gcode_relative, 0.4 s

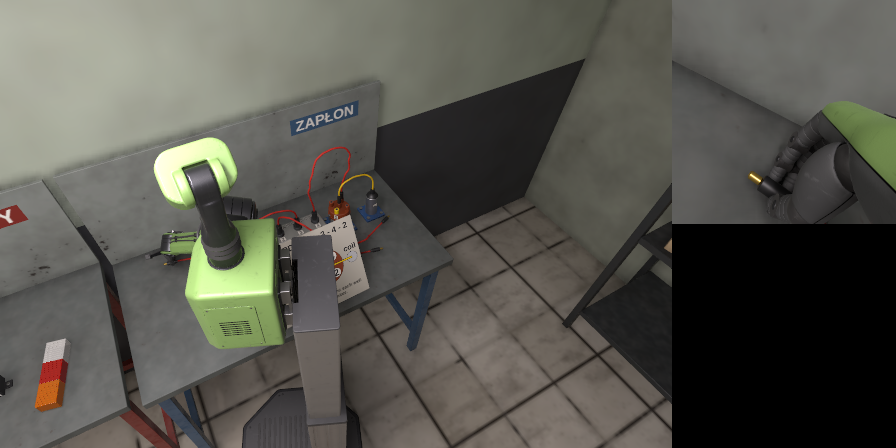R 450 -549 18, 11 6 -99, 33 -94 -3, 9, tips 15 35 124, 24 60 126, 7 58 125, -10 40 62. Base. Camera -121 502 1348, -5 -66 -75, -100 8 -1

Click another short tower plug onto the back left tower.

G91 G1 X-2.2 Y1.6 Z6.7 A-2.8 B4.4 C6.3 S0.0
M100 (ring) 0.0 1.0 -3.1
